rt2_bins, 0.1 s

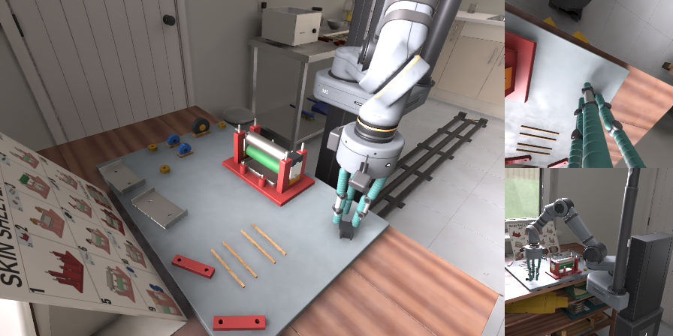R 486 303 43, -1 0 -100, -92 40 1, 28. Base. Camera 914 474 467, -54 -60 -60, -76 65 3

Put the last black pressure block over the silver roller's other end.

0 128 122 139 128 128 126 222 128 128 128
